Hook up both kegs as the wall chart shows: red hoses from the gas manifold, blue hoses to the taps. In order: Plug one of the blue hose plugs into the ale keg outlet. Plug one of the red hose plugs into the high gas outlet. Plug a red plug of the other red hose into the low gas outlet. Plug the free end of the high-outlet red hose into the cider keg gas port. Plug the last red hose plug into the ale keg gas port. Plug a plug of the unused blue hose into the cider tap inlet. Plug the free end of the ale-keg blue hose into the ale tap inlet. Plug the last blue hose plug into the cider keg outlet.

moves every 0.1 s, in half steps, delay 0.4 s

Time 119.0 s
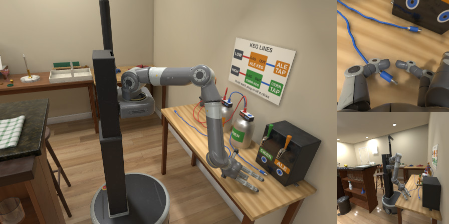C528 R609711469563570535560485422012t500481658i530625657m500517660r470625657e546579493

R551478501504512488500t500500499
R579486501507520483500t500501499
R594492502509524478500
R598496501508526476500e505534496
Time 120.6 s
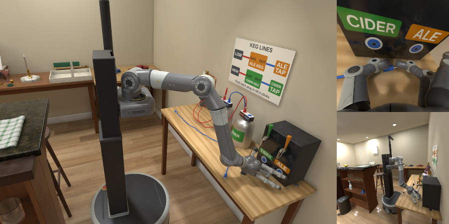C528 R648706473588545517528481406012t500481658i530625657m500517660r470625657e548591495

R489510498499498503500
R479508495498494505500
R472502493498490507500
R468500493499490509500
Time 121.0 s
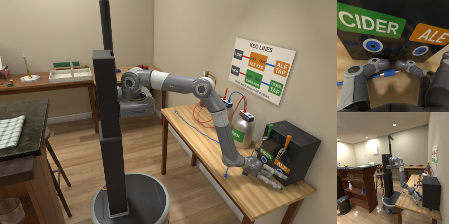C528 R651709475588544517527481406012t500481658i530625657m500517660r470625657e549594496

R466500493497490510500
R462500495495488510500e501484502
R455500493496488512500
R453502494496488512500
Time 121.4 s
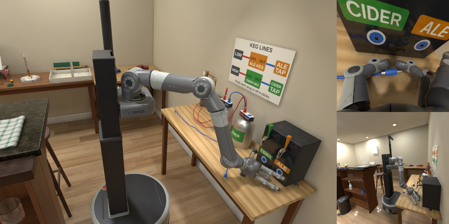C528 R646710473585548520533481408012t500481658i530625657m500517660r470625657e548593495

R450502492494488513500
R449502493495490515500
R450498492497490514500
R449502495497488514500
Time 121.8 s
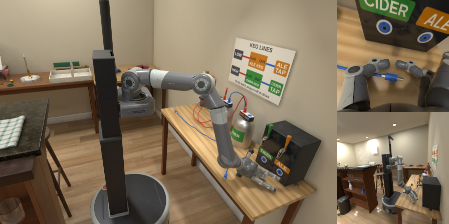C528 R637710472579556525542481411012t500481658i530625657m500517660r470625657e548589495

R452502492494488513500e502486510
R463502496495492510500
R476500498498494507500
R489500498499496504500
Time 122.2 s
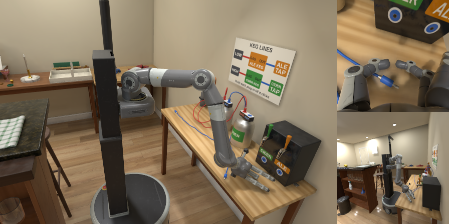C528 R625711471571564529551482416012t500481658i530625657m500517660r470625657e547583494

R497500497
R500500500
hold
Rt500495500m500505500
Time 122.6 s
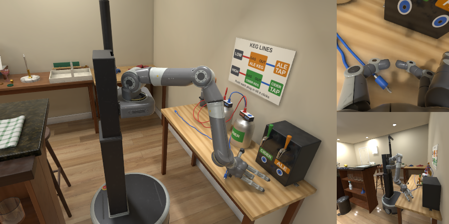C528 R618711470565569531556484419012t500481658i530625657m500517660r470625657e547581496

R501496502t500492500m500506500
R503490501t500492500
R503478501t500496500
R500468500500502500500t500499500
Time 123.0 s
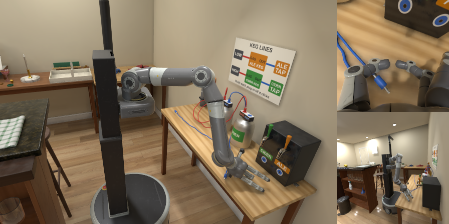C528 R617711470564570532557484419012t500481658i530625657m500517660r470625657e547580496

R498462501501506502500t500501500
R496458501503508503500
R492462503504514505500
R490472502504522505500
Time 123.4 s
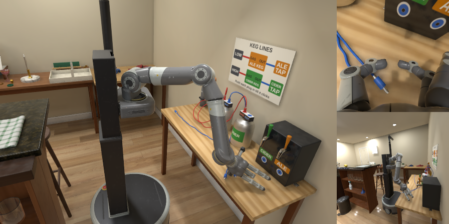C528 R618709470564570531557484419025t500474658i530625657m500522660r470625657e547578496

R489480504505528507500
R488488502507532508500e498470530
R488492502508534510500
R486494503508534510500
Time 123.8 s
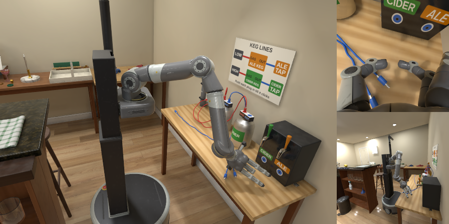C528 R616699470565571527549487414024t500475657i530625657m500523660r470625657e545569499

R487492505507534508500
R486494503505534509500
R489494504506534511500
R487494505508534510500e494476532
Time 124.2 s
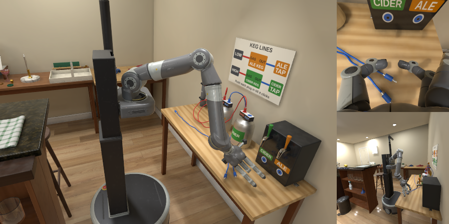C528 R614697470566574514527495404024t500475657i530625657m500523660r470625657e544562505

R486492503508536510500
R486494503506534511500
R488494502505534509500
R488494502505534509500e486474503
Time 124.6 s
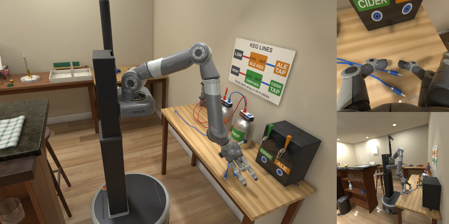C528 R611696471563578501500501400024t500475657i530625657m500523660r470625657e543556510

R489492504508534510500e482472492
R486492503508536510500e484476491
R486494503506534511500e485478495
R487494505506534511500e489482498
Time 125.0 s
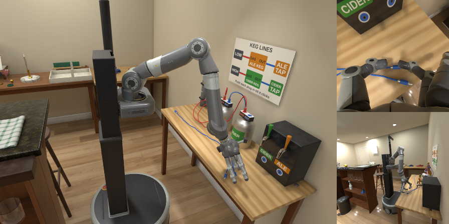C528 R608694471556582489473506404024t500475657i530625657m500523660r470625657e542551516

R486494503508534510500
R486494503508534510500
R488492502506534511500
R489492506507534508500
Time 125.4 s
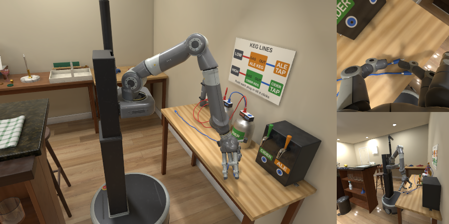C528 R604693471546587480448508415024t500475657i530625657m500523660r470625657e538546514

R489494504507534508500
R488494502506534511500
R488492502506534511500
R487494505508536510500
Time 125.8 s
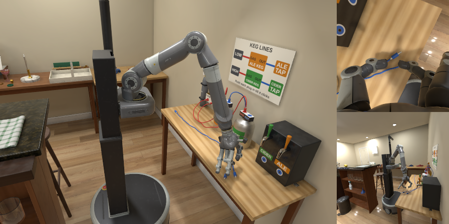C528 R601692472535591476429508430024t500475657i530625657m500523660r470625657e537543515

R488494502508534510500
R488494502508534510500
R489494504508534510500
R487496505506532511500
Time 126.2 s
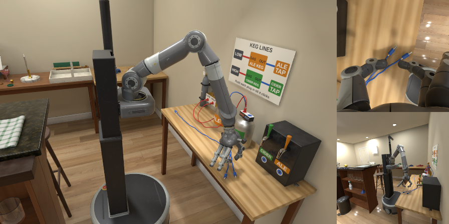C528 R598690473520594473411506455024t500475657i530625657m500523660r470625657e537543518

R488504502505530509500
R492510501505526507500e513518508
R494516500504518505500e514522510
R494518502503512503500e513520508
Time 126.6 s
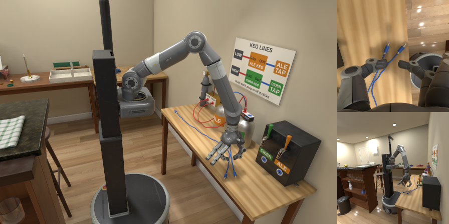C528 R595689473508597475403502478024t500475657i530625657m500523660r470625657e537543518

R497516499
R500514500
R500510500
R500502500500500500500
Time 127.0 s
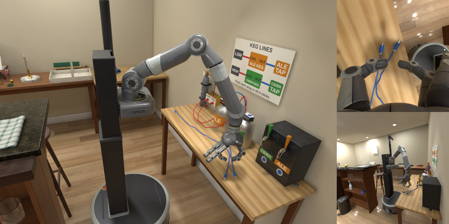C528 R593692474497598479400497498024t500475657i530625657m500523660r470625657e540547520

hold
hold
R499502498500504500500
R499506496500508500500
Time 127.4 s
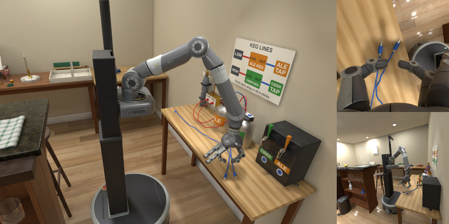C528 R593694474496598479400496500024t500475657i530625657m500523660r470625657e542550520

R495512493500514500500e509516507
R494516489500520500500e514522514
R493518488500522500500e515526518
R495516485500524500500e515528518
R493518486500526500500e516530515
